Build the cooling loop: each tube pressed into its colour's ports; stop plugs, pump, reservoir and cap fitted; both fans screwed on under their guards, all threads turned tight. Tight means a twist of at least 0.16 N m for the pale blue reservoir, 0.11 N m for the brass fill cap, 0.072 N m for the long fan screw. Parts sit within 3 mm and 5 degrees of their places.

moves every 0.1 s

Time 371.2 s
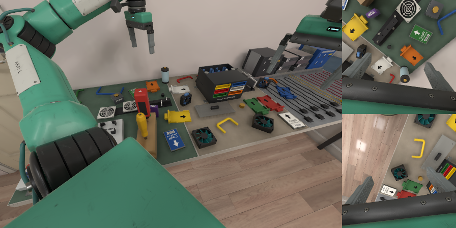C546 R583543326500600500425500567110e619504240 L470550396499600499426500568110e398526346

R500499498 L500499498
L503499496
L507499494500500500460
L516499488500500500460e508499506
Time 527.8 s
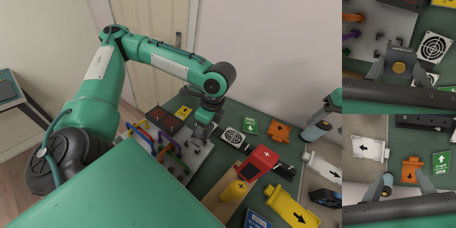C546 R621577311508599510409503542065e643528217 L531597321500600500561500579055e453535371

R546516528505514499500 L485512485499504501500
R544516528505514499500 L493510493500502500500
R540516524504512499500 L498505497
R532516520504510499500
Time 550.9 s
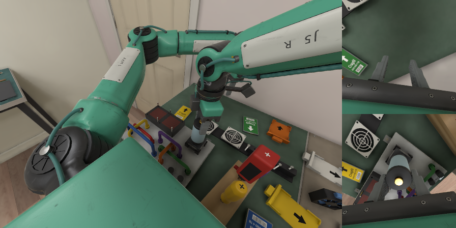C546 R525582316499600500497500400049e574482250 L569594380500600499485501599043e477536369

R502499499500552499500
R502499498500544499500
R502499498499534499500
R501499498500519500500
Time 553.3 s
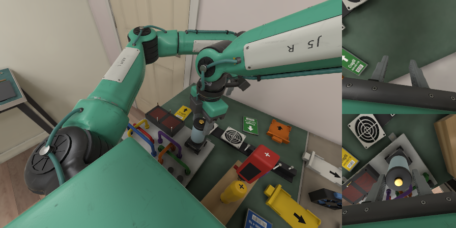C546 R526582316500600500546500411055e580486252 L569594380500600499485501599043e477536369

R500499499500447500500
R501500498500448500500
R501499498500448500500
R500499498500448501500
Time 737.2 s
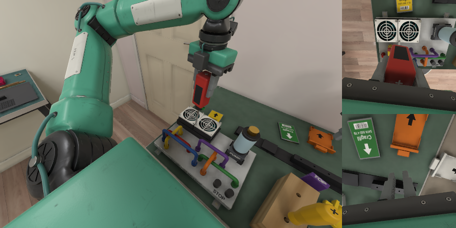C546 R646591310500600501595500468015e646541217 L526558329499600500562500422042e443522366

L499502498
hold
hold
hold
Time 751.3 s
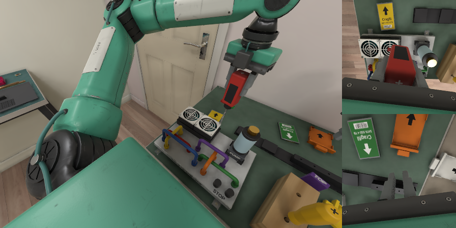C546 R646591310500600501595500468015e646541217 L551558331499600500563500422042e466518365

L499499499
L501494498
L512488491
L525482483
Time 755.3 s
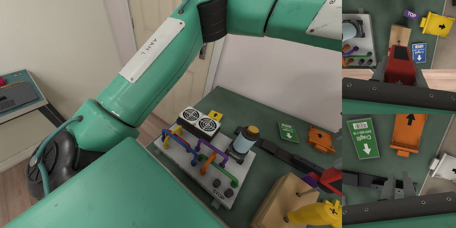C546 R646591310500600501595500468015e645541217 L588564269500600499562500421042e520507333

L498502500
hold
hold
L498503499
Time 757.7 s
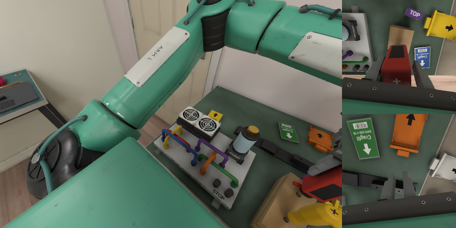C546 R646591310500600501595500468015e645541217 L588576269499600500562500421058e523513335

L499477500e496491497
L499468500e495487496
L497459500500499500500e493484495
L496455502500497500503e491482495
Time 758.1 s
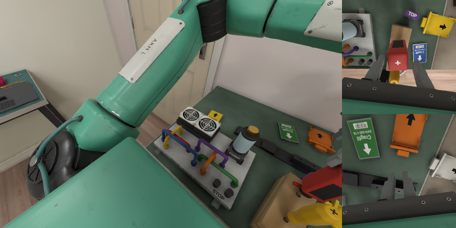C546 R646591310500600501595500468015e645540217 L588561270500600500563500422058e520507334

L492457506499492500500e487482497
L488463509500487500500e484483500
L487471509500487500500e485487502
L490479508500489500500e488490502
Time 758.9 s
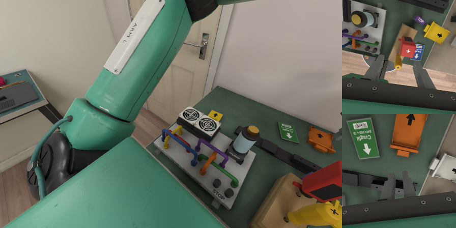C546 R646591310500600501595500468015e645541217 L583544274499600499579500438061e511497333

L499499500
hold
hold
hold
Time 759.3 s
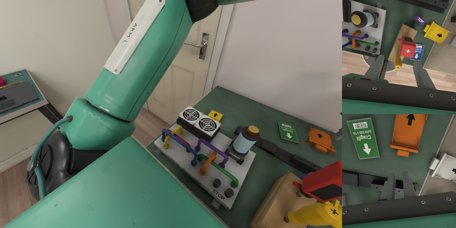C546 R646591310500600501595500468015e645541217 L583544274499600499579500438061e511497333

hold
hold
hold
hold
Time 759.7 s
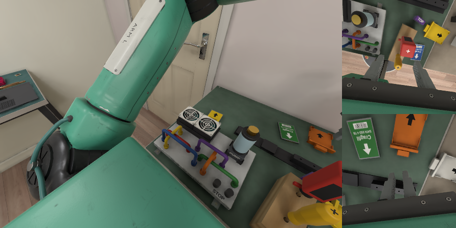C546 R646591310500600501595500468015e645541217 L583544274499600499579500438061e511497333

done
